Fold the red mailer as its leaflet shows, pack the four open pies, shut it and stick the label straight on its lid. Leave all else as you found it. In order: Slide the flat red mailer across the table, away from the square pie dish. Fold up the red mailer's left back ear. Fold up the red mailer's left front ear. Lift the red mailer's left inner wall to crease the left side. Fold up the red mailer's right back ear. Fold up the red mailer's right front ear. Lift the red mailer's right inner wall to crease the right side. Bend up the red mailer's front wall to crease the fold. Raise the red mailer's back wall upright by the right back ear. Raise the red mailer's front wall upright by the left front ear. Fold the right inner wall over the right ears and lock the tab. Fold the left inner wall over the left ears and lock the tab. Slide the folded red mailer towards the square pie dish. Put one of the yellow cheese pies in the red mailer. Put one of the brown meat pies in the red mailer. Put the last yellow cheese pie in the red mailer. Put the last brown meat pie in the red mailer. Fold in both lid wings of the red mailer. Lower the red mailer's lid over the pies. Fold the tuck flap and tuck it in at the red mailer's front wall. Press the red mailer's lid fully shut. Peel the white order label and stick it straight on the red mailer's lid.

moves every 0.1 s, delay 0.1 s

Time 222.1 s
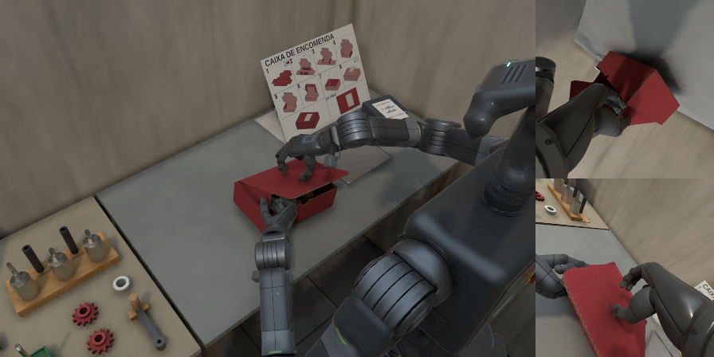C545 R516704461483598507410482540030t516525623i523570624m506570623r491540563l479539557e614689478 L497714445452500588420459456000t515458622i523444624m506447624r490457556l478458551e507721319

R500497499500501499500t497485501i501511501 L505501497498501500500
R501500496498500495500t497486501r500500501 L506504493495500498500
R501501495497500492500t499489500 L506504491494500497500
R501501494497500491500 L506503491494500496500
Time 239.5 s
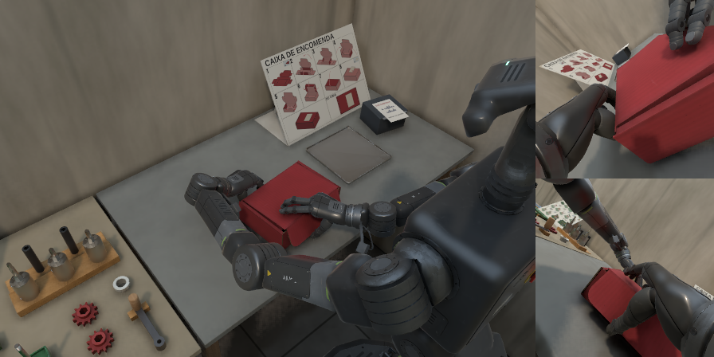C545 R520732441435573522431431523096t516487622i524606624m506606625r490540565l479539559e639714460 L490742473531593522434537435017t515470624i523438625m506437626r490459566l479461560e494697383

hold
Rr500500502 Li502497501
Rt495506501 Li502496501
Lt501501500
hold
Rr500501503
Rt494506500
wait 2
Rt495506501 Li502496501
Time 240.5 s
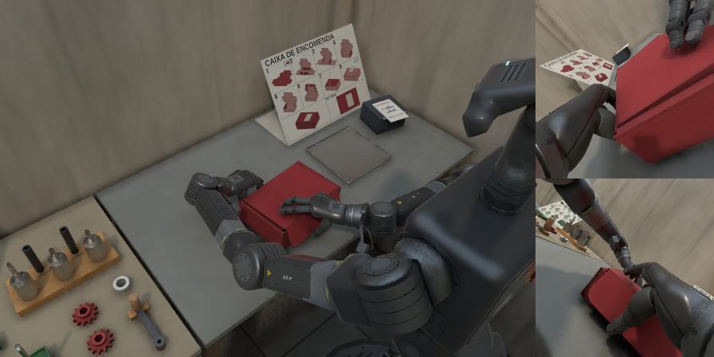C545 R520732441435573522431431523096t515487622i524606624m506606625r490540565l479539559e639714460 L490742473531593522434537435019t515471624i524437625m506437626r490459566l479461560e494697383

R499496502t496506501r500500503 Lt500499500
R500495501
R500493501t494507501r500500503 Li502496500
R500492502500499499500
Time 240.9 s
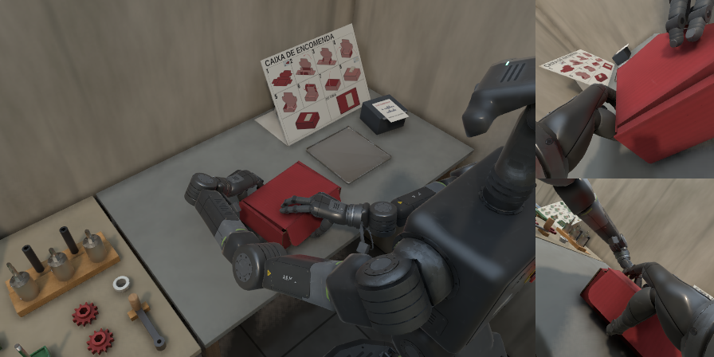C545 R520731441435573522431431523096t516487622i524606624m506606625r490540567l479539559e640714460 L490742473531593522434537435019t515470624i524436626m506437626r490459566l479461560e494698383

R499491502t495505500
R498492502500500499500
R498494502r500500501 Li501498500
Rt496505501
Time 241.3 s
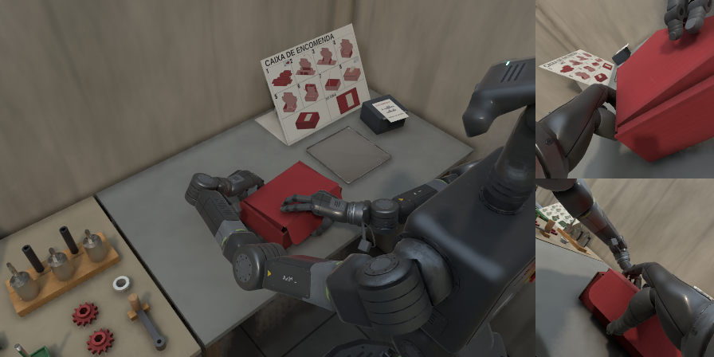C545 R520729441436574521430432523096t516488622i524606624m506606625r490540567l479539559e639713461 L490742473531593522434537435019t515470624i524435625m506437626r490459566l479461560e494698383

R499497503
Rt496505501r499500500 Lt500501500i501499501
hold
Rr500500499 Li500499501
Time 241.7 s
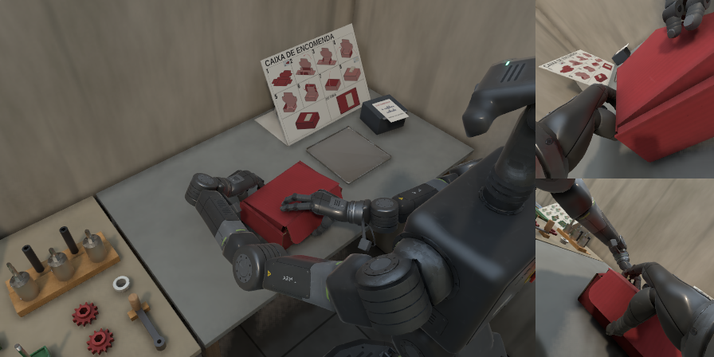C545 R520729441436574521430433523096t516487622i524606624m506606625r490540567l479539559e639713462 L490742473531593522434537435019t515470624i524435626m506437626r490459566l479461560e494698383

Li500499500
hold
Rt497505500
Li501499500
Lt500499500
Rr500499500
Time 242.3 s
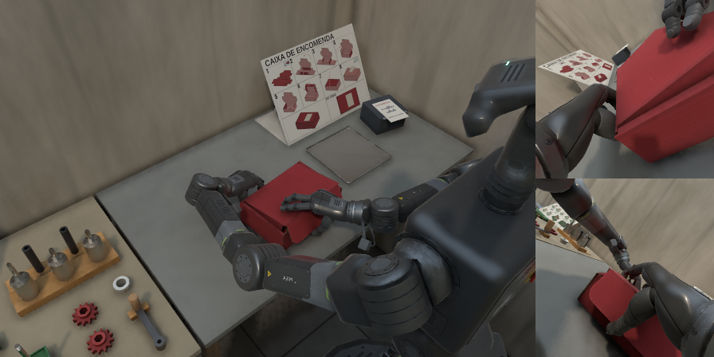C545 R520729441436574521430433523096t516488622i524606624m506606625r490540566l479539559e639712462 L490742473531593522434537435019t515471624i524436625m506437626r490459566l479461560e494698383

Li501499500
hold
hold
Li501499500
hold
hold
Li500499500
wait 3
Lt500501500i501499501
hold
hold
Li501500500
hold
Lt500499500
hold
hold
Rr499500500
hold
hold
Lt501500500
hold
R497496503500500498500r501500500
R495494504499500495500
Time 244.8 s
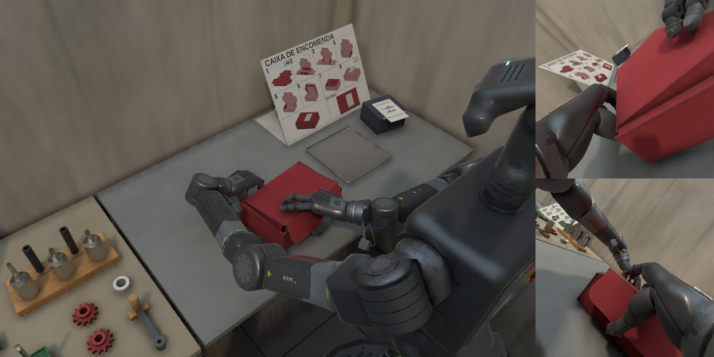C545 R520729441436574521430433523096t516488622i524606624m506606625r489540566l478539559e638712462 L490742473531593522434537435018t515470624i524437626m506437626r490459566l479461560e494698383

R493492505498500493500
R492491505498500493500t496504501
R492491506498500494500r500501502 Li501498500
R493491506499500495500
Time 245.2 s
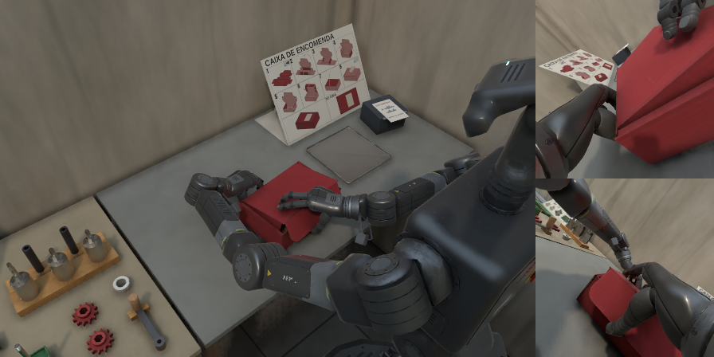C545 R519726441443580519424440525096t517487621i524606624m506606625r490540564l479539559e633709466 L490742473531593522434537435018t515470624i523438625m506437626r490459566l479461560e494697383

R494491507499500496500
R494490507499500497500r500501504
R494491507499500497500
R493491508499500496500r499501505 Li502496500
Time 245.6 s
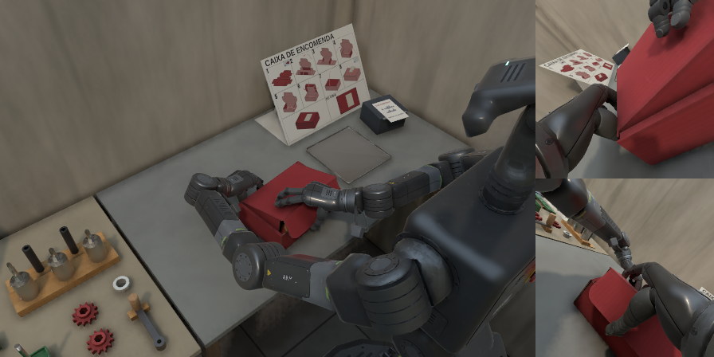C545 R517723442447583518421444526096t517486621i524606624m506606625r491540563l479539559e629706468 L490742473531593522434537435018t515470624i523438625m506437626r490459566l479461560e494697383

R494494507
Rr499501506
R497500505t495507501 Li503495501
Rr500501507e498494506
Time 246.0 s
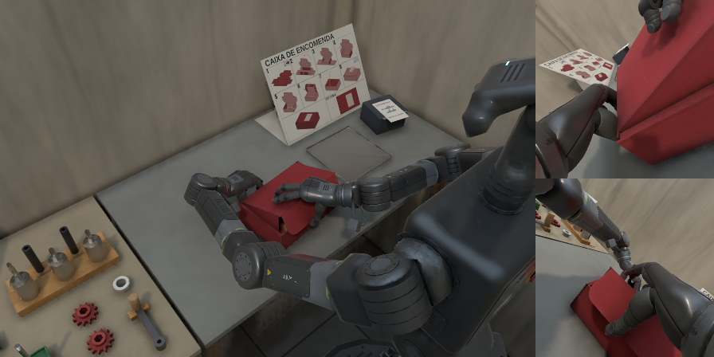C545 R517721443450585518420447527096t517486621i524606624m506606625r490540563l479539559e627705469 L490742473531593522434537435018t515470624i523438624m506437626r490459566l479461560e494697384

Lt500501500i503495501
Rt494506501r500501507 Li503495501
R497501505499499499500r500501508
Li503494501
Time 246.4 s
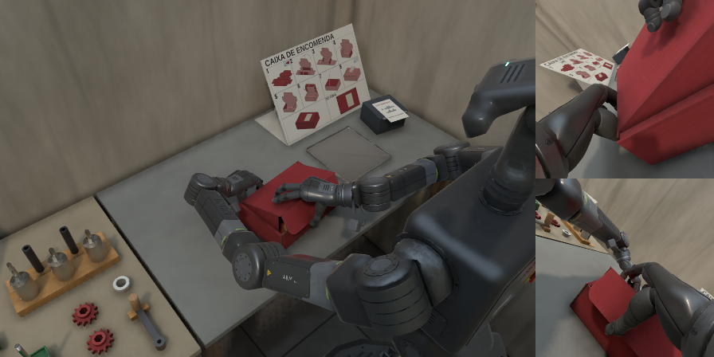C545 R517721443450585518420447527096t517486622i524606624m506606625r490540564l479539559e627704470 L489742473531593522434537434019t515471624i523437625m506437626r490459566l479461560e494697384

hold
Rt494507501 Lt500499500
hold
Rr499501508 Li503495501
hold
hold
Rr499502507 Lt501500500i503495501
hold
hold
Li503496501
Rr500503507
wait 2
Li503497500
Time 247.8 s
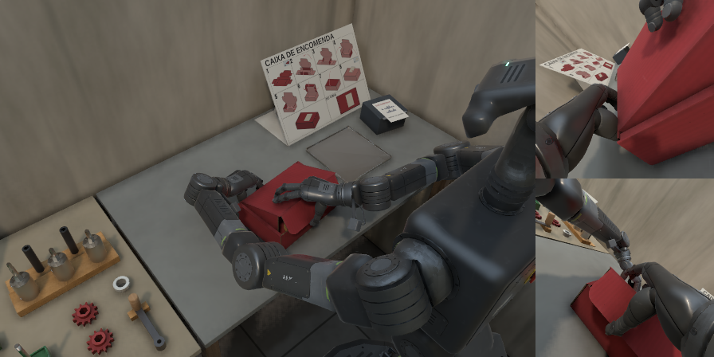C545 R517721443450585517419447527096t517486622i524606624m506606625r491540566l479539559e627704470 L489742473531593522434537434019t515471624i524436625m506437626r490459566l479461560e494697384

hold
Rt493506501r500502506 Lt501501500
hold
Li503497501
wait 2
Rt494507501r499502506
Rt494508501 Lt501499500i502497500
hold
Rt496504500r500500501 Lt500499500
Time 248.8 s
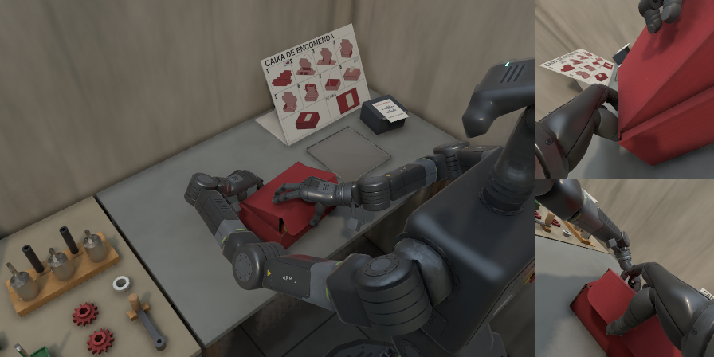C545 R516722443451585517419448527096t514490622i524606624m506606625r490542571l479539559e627703471 L490742473531593522434537435020t516470624i525435626m506437626r490459566l479461560e494698383

Rr500499498 Lt499500500
Rt498502500r500499497 Li500499500
hold
Rr500500498 Li499500500
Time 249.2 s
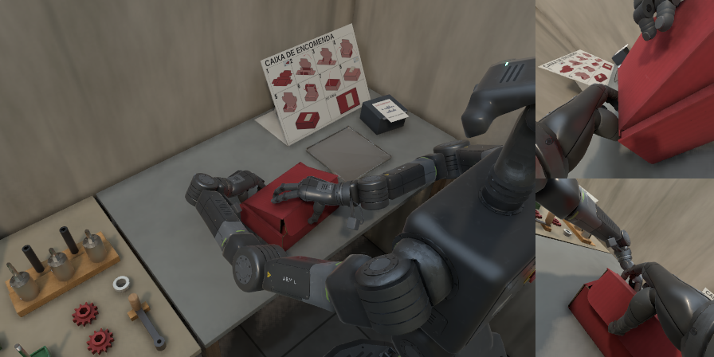C545 R516722443451586516419448527096t513490622i524606624m506606625r490541569l479539559e627703471 L490742473531593522434537435019t515470624i525435626m506437626r490459566l479461560e494699383

Rt499502500r500500498
hold
Rt500502500 Li500501500
Rr500499499
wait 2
R500496501499500496500t499505502i500499501m500498500 Li500501500
R500494501498500491500t499507502i500497501m500496500
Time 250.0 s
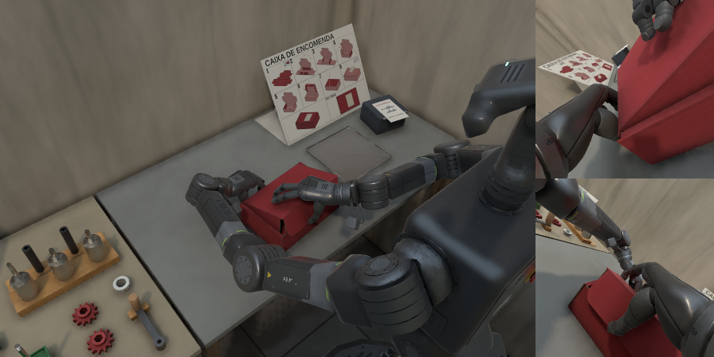C545 R516722444451586516419449527096t515490622i524606624m506606625r490540567l479539559e626702471 L491742473531593522434537435019t515470624i524436626m506437626r490459566l479461560e494699383

R500493501497500488500t499506502m500497500
R501493500496500488500t499506502i500497501m500497500
R500493502497500492500
R498492505t498506502i500497501m500497500
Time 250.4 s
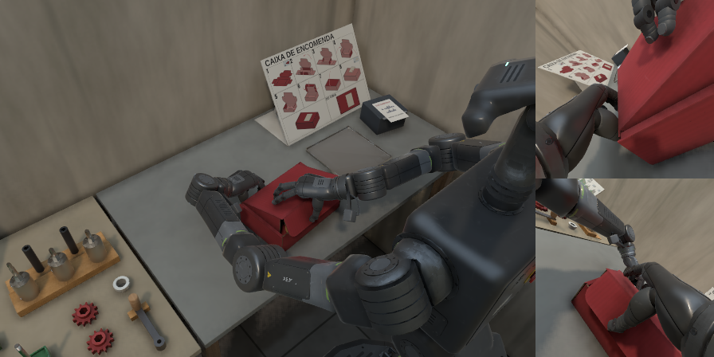C545 R517720443465593511412463529095t515493624i524603625m506603625r490540566l479539559e621697474 L491742473531593522433537435018t515470624i524436626m506437626r490459566l479461560e494699383

R497493506i500497500
R498494505501500501500t499505502m500498500
R499495505502500502500i500501500 Li501500499
R499495505502501503500t499510502i500499501m500497501r500500498l500500499
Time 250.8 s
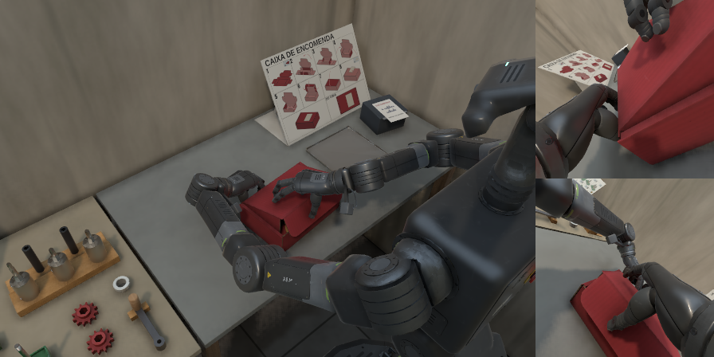C545 R516719445466593511411464529093t516492624i524599626m506600625r490540566l479539559e620696475 L490742473531593522434537435018t515470624i523436626m506437626r490459566l479461560e494699383

R499495504m500497500r500500497l500501498
R500496504501500502500
R500496503501500502500r500501498
Li501499501
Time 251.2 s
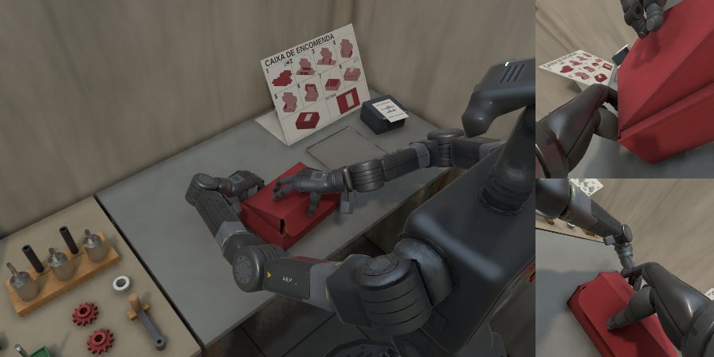C545 R516718446464592512412462529088t518495625i524598627m506597625r490540564l478540557e621696475 L490742473531593522434537435018t515470624i524437625m506437626r490459566l479461560e494698383

hold
R499498502
hold
hold
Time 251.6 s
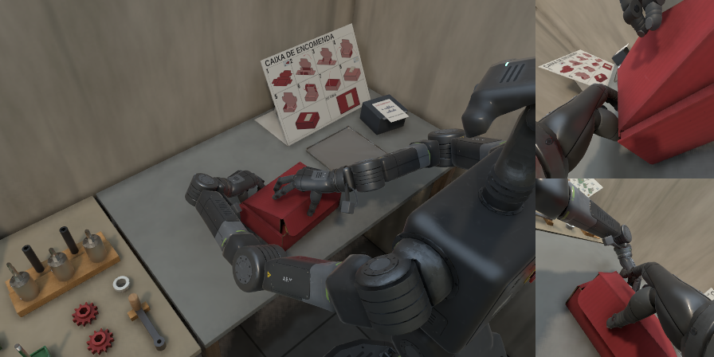C545 R516717446463592512413461529087t518495625i524598627m506597625r490541563l478540557e621696475 L490742473531593522434537435019t515470624i524436625m506437626r490459566l479461560e494698383

Li500500501
Li500500501
Li500501500
Li500500499
Li500500499
hold
hold
hold
hold
Li501499500
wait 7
Li501499501
hold
hold
hold
hold
hold
hold
Li500500499
hold
hold
hold
R498498504
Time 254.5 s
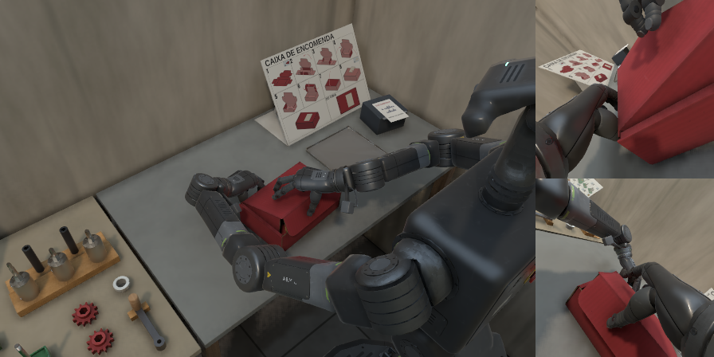C545 R516717446463592512413461529087t518496625i524598627m506597625r490541563l478540557e621696475 L490742473531593522434537435018t515470624i523437625m506437626r490459566l479461560e494698383

R496496506
R495493506
R496490505
R497489505 Li501499501
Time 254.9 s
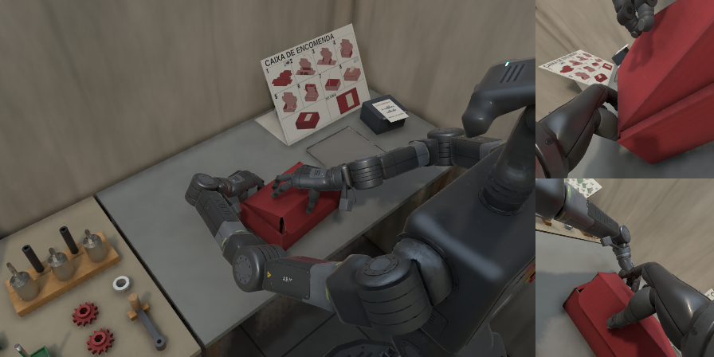C545 R515716447463592512413461529088t518495625i524598627m506597625r490541563l478540557e620695476 L490742473531593522434537435018t515470624i523437625m506437626r490459566l479461560e494698383

R497490504
R498493503
R499496503
hold
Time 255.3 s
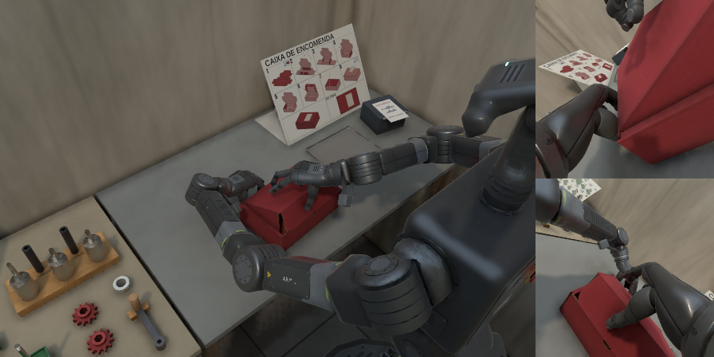C545 R514714448463592512413461529088t518495625i524598627m506597625r490541563l478540557e619694476 L490742473531593522434537435019t515470624i524436626m506437626r490459566l479461560e494698383

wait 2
Li501500500
hold
Rl501500499
R500498502501500501500
R501499502501500502500 Li501500499
R501500503
R502500503501500502500
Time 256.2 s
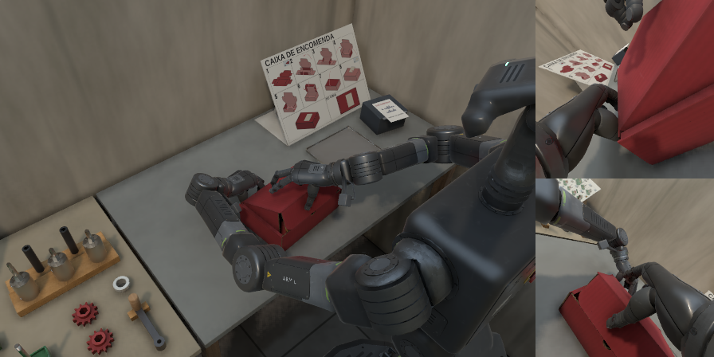C545 R514714448462592512413460529087t518495625i524598627m506597625r490541563l479540557e620694476 L490742473531593522434537435018t515470624i524437625m506437626r490459566l479461560e494698383

R502500503502500502500
R502501502502500503500
hold
R502501503501500502500 Li500499501
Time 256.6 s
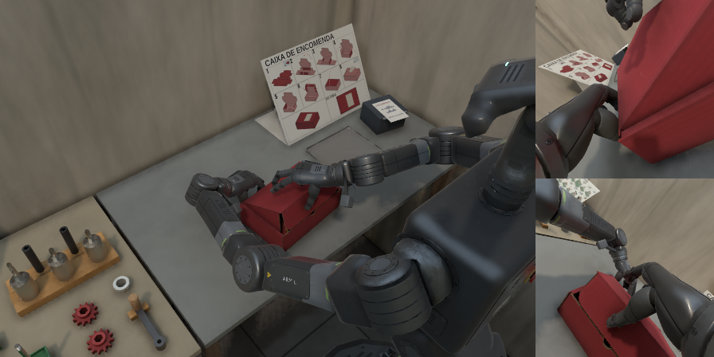C545 R515714448460591513414458529086t518496625i524598627m506597625r490541563l479540557e622695476 L490742473531593522434537435018t515470624i524437625m506437626r490459566l479461560e494698383

R502501503501500502500
R502501503501500502500
R501501502501500502500
R501501503502500502500
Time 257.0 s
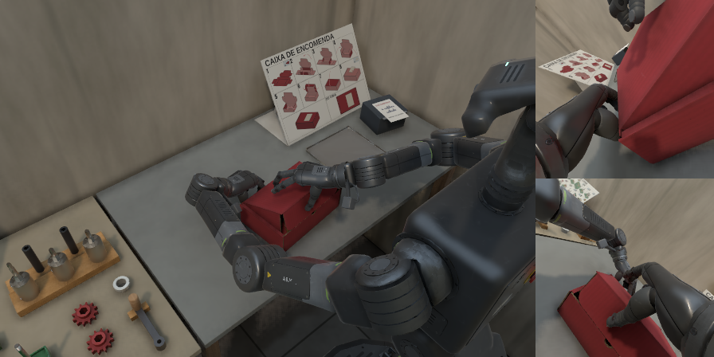C545 R515715448459590513414457528086t518497625i524598627m506597625r490541563l479540557e623696475 L490742473531593522434537435019t515470624i524436626m506437626r490459566l479461560e494698383

R501501503
Li501500500
hold
hold
hold
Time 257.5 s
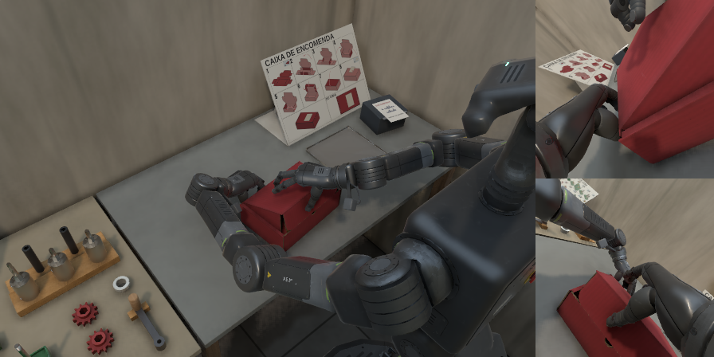C545 R516715448458590514415456528086t519497626i524598627m506597625r490541563l479540557e624697475 L490742473531593522434537435019t515470624i524436626m506437626r490459566l479461560e494698383

hold
Li501501500
R499500502500500499500
R495498502499500496500
R491498503498500492500
R488499505497500488500e476481506
R488502506496501485500
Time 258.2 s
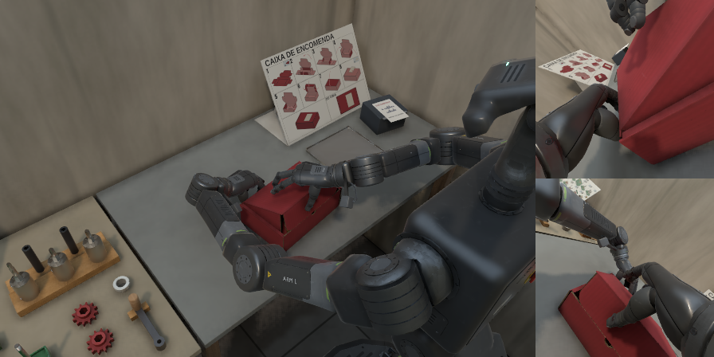C545 R514715449465593512412463529087t518495625i524598627m506597625r490541563l479540557e618693477 L490742473530593522434537435018t515470624i524437626m506437626r490459566l479461560e494698383

R490506505495501484500t497507501 Li500499500
R494510503495500486500
R498510501497500491500t497509501i500499500
R502508500500500497500t498510501m500499500r500500499
